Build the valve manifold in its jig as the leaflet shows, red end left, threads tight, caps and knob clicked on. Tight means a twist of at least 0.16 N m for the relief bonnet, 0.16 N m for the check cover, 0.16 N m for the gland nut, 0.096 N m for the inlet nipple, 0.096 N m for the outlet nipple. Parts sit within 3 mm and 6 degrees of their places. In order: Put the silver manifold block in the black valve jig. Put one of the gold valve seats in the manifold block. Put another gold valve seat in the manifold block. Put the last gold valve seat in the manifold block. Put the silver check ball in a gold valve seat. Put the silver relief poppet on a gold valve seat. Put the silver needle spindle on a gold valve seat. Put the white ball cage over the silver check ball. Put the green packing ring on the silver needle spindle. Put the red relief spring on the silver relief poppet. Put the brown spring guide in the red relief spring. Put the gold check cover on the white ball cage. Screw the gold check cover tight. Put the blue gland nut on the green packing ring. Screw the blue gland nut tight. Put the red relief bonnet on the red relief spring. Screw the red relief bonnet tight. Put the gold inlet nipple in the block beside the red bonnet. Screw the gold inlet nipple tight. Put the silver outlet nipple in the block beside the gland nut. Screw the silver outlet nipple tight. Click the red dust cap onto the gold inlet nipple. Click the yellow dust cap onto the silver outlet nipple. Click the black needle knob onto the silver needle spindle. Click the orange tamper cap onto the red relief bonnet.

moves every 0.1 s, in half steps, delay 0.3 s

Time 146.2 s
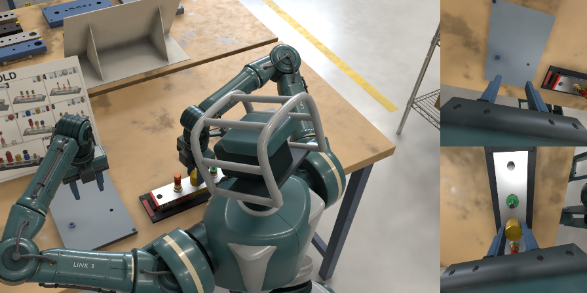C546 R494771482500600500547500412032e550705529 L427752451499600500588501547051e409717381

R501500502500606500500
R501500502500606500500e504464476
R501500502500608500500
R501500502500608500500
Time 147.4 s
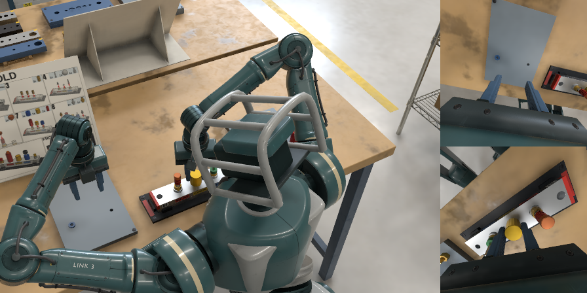C546 R494771482500600500400500492032e554687515 L427752451499600500588501547051e410718381

R500500500500502500514
R500500500500502500510
hold
hold
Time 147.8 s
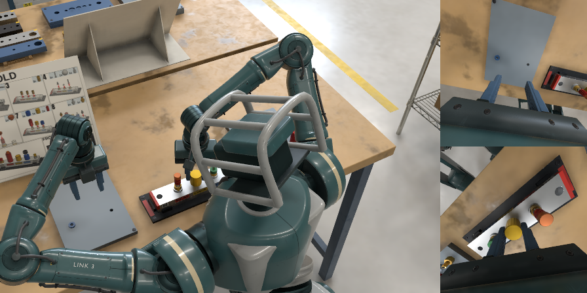C546 R494771482500600500400500495033e554686515 L427752451499600500588501547051e410718381

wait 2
R500494500
R500486500
R502464499
R505442502500496500500
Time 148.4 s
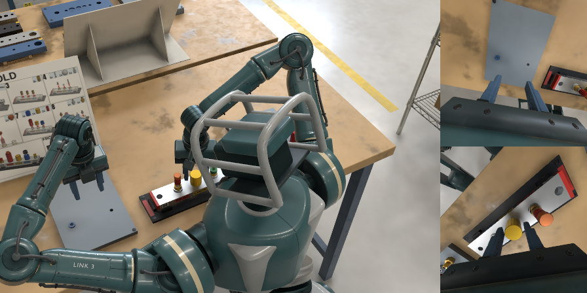C546 R494771482500600500400500495042e554686515 L427752451499600500588501547051e410718381

R518428513500482500500
R536424527500466500506
R553438539500450500500
R565460546502438499500
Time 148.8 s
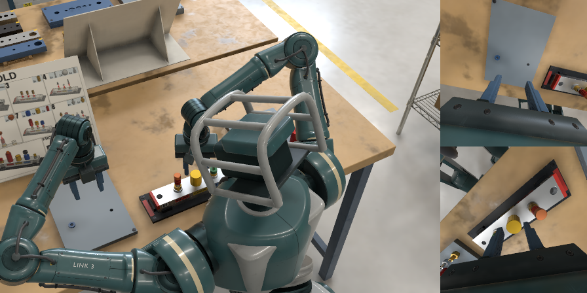C546 R494762482499600500400499492042e560685515 L427752451499600500588501547051e410718381

R570480552501432497500
R571492554499432498500
R573502553500430500500e580556527
R572510551502430499500
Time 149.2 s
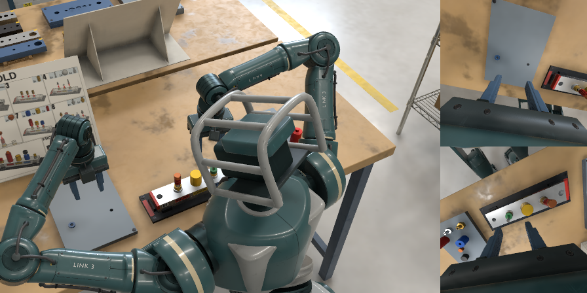C546 R508750492499600500414499449048e577692522 L427752451499600500588501547051e410718381

R572516551501432497500
R571522554501432497500
R570526552500432500500
R570532550500432500500
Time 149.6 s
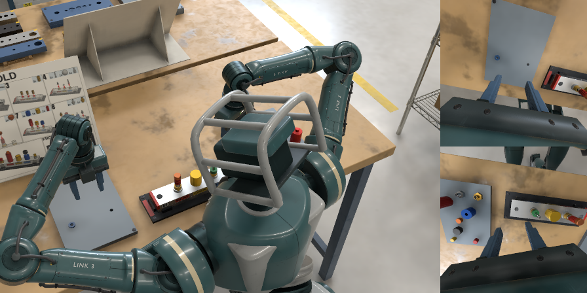C546 R522751502499600501445500417048e594705528 L427752451499600500588501547051e410717381

R569538549502434499500
R562544545501440497500
R553546539501448497500
R542546531502460499500
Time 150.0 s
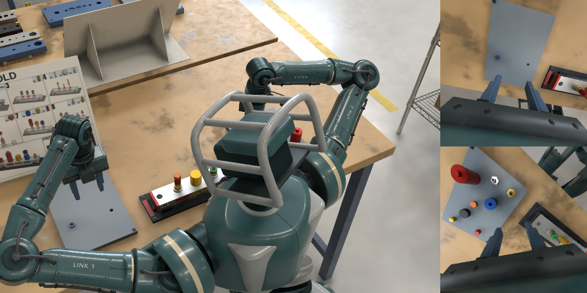C546 R537757513499600500492500400048e611722527 L427752451499600500588501547051e409717381

R527540518500474500500
R512532510500486500500
R503520505
R500510500
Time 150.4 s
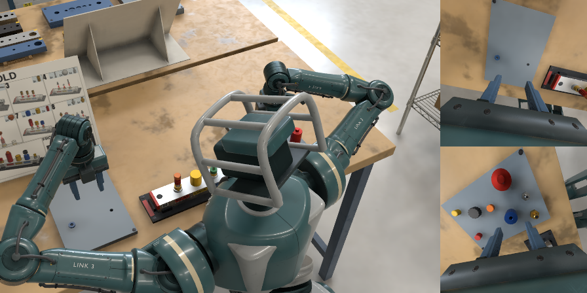C546 R548767521499600500526501404048e620733523 L427752451499600500588501547051e409717381

hold
hold
R500500500
hold
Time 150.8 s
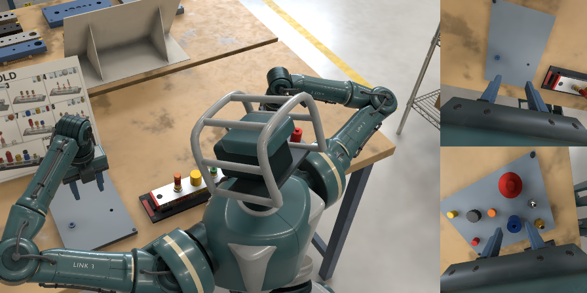C546 R549770522499600500530501405048e621735522 L427752451499600500588501547051e409717381

hold
R500508500
R500516500
R499526498
R499532498
R500526500
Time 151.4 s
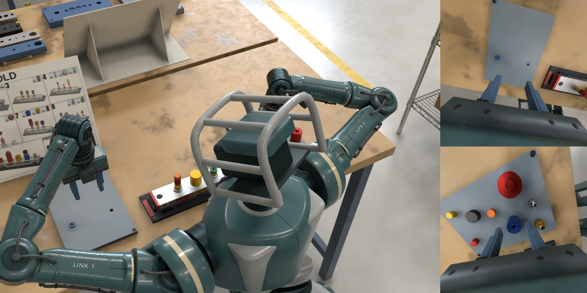C546 R549772522499600501530501405048e621735522 L427752451499600500588501547051e410717381

R501514502
hold
hold
R500500500500500500460
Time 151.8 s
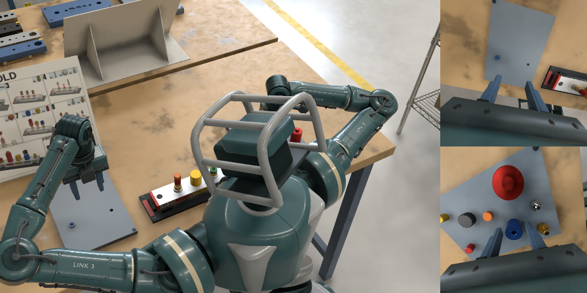C546 R549777522499600500530501405048e622737521 L427752451499600500588501547051e410717381

R500500500500500500460
R500500500500500500460
R500500500500500500463
hold
hold
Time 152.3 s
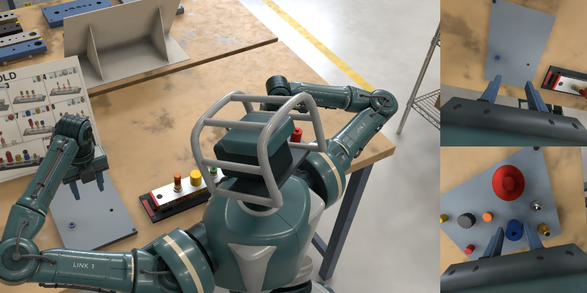C546 R549777522499600500530501405033e622737521 L427752451499600500588501547051e410717381

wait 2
R500496500
R499486498
R496466496500494500500
R488448490500486500500
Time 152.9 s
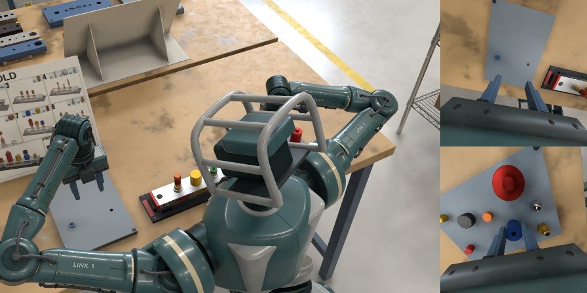C546 R549777522499600500530501405032e622737521 L427752451499600500588501547051e410717381

R475434481499470498500e467450519
R461430470499456498500
R453436463500444500500
R448448459500436500500
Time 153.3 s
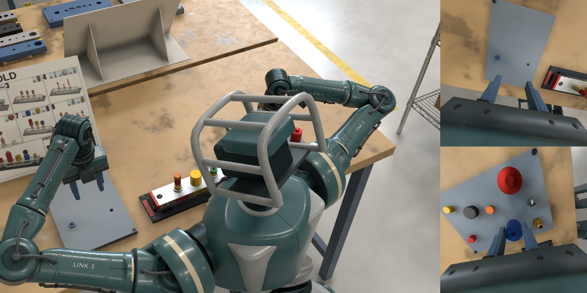C546 R546767519500600500541500409032e618731524 L427752451498600500588501547051e410718381

R443458457500434500500
R441466453498432501500
R442472455498432501500e432452511
R442476455498430501500e430454508
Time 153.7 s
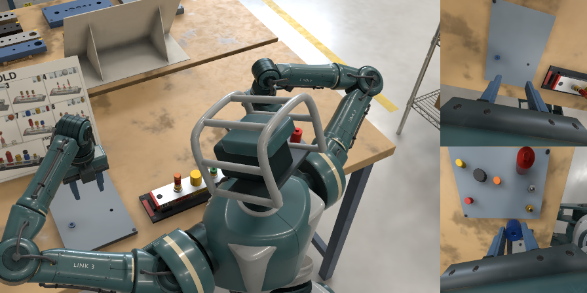C546 R535755511500600501577501436032e605718529 L427752451498600500588501547051e410718381

R441480453500430500500
R441486453500430500500
R442492455498430501500
R443496457498434501500e425484501
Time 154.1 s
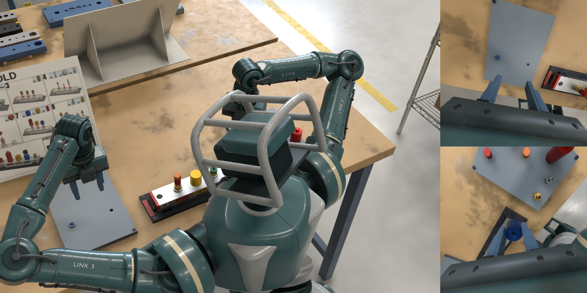C546 R522749501500600501599500484032e589708531 L427752451498600500588501547051e410717381

R450504462500442500500e432488498
R457512468500450500500e444496499
R471520478499466503500
R485522487499482503500
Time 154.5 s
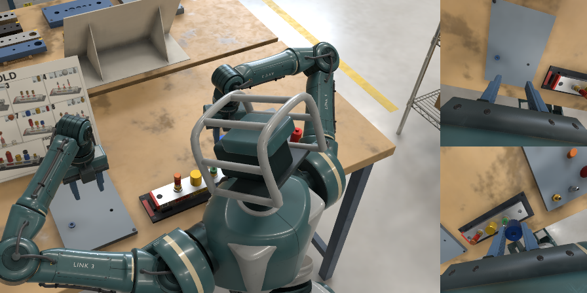C546 R510748492501600501595499532032e572704531 L427752451499600500588501547051e410718381

R496516496500492500500
R499508498
R500504500
hold
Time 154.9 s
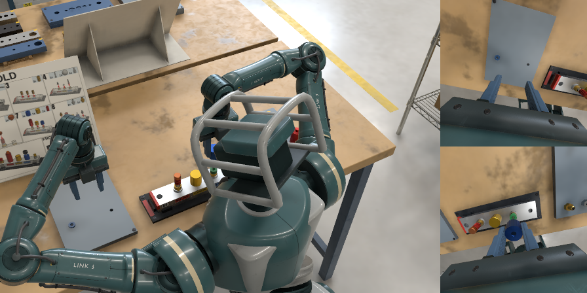C546 R506752488500600500587500548032e566705532 L427752451499600500588501547051e410718381

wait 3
R501502502
R501506502
R500514500
R500524500
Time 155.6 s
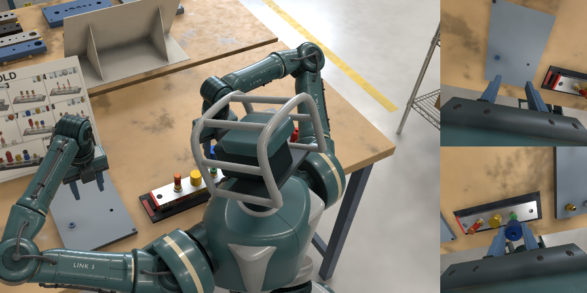C546 R506753488500600500588500548032e566706532 L427752451499600500588501547051e410718381

R500534500
R498540501
R500542500
R500540500
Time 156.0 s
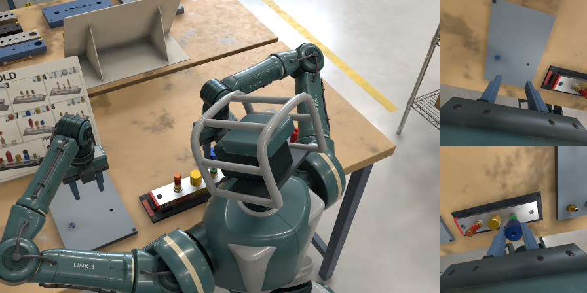C546 R506758489500600500588500548032e566708533 L427752451499600500588501547051e410718381

R500536500e501508506
R500530500
R500522500
R500516500
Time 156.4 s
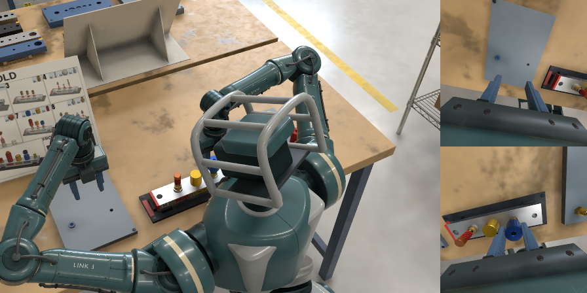C546 R506766489500600500588500548032e565711535 L427752451499600500588501547051e410718381

R500508500
hold
hold
hold
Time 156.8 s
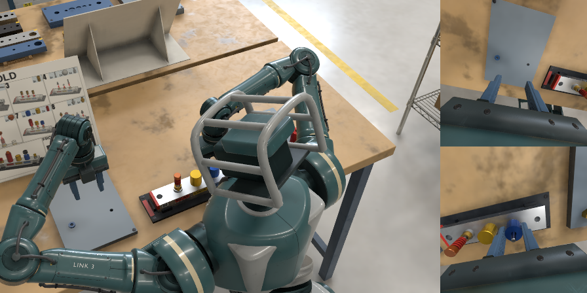C546 R506770489500600500588500548032e564712535 L427752451499600500588501547051e410718381

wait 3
R500502500500542500500
R500502500500586500500
R501502502501604502500e507474488
R500502500501604502500
R500502500500604500500e506472486
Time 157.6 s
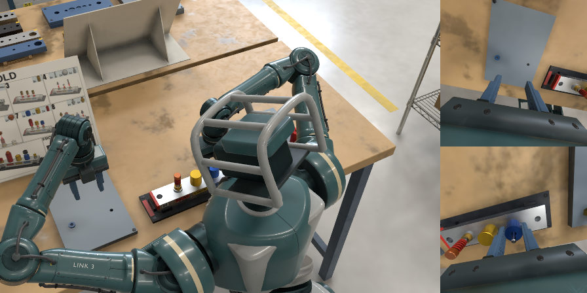C546 R506770489500600500598500520032e564711535 L427752451499600500588501547051e410718381

R500502500500604500500
R499502503501604502500
R499502503501604502500e507470483
R499502503500604500500
